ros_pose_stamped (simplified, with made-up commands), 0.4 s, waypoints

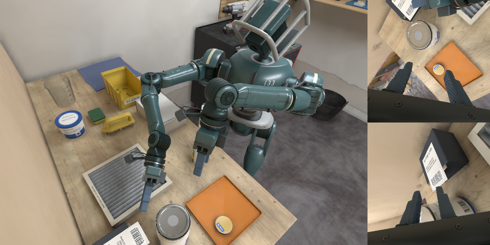R 728 -154 135, 85 23 -47, -35 -42 -84, 28. L 603 -28 286, 35 2 -94, -93 -6 -35, 60. Base. Camera 929 65 772, -65 -31 -70, -46 89 3
right_pose: {position: {x: 0.7282, y: -0.1538, z: 0.1350}, orientation: {x: -0.756, y: 0.407, z: -0.373, w: 0.352}}
right_gripper: {position: 0.0283}
left_pose: {position: {x: 0.6035, y: -0.0284, z: 0.2865}, orientation: {x: -0.716, y: 0.675, z: -0.124, w: 0.128}}
left_gripper: {position: 0.0595}
base: {forward: 0.0000, left: 0.0000, turn_left: 0.000}

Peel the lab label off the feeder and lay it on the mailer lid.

right_pose: {position: {x: 0.7316, y: -0.1538, z: 0.1247}, orientation: {x: -0.721, y: 0.441, z: -0.345, w: 0.409}}
right_gripper: {position: 0.0320}
left_pose: {position: {x: 0.6035, y: -0.0285, z: 0.2866}, orientation: {x: -0.716, y: 0.675, z: -0.124, w: 0.128}}
base: {forward: -0.0001, left: -0.0001, turn_left: 0.000}
